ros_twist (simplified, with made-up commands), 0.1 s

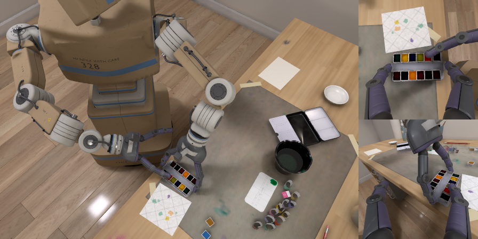R 536 217 40, 8 94 -34, 98 -13 -13, 126, tips 0 -74 146, 0 75 147. L 608 247 15, 35 -35 -87, -70 -71 0, 114, tips 0 66 147, 0 -65 147. Camera 884 219 802, -52 5 -85, 10 100 0

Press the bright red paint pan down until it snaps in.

right_twist: {linear: {x: 0.030, y: -0.038, z: 0.027}, angular: {x: 0.00, y: 0.00, z: 0.00}}
right_gripper: {position: 0.126}
right_thumb: {thumb_x: 0.000, thumb_y: 0.000, thumb_z: 0.000}
right_index: {index_x: 0.000, index_y: 0.000, index_z: 0.000}
left_twist: {linear: {x: 0.000, y: 0.000, z: 0.000}, angular: {x: 0.00, y: 0.00, z: 0.00}}
left_gripper: {position: 0.099}
left_thumb: {thumb_x: 0.000, thumb_y: 0.000, thumb_z: 0.000}
left_index: {index_x: 0.000, index_y: 0.000, index_z: 0.000}
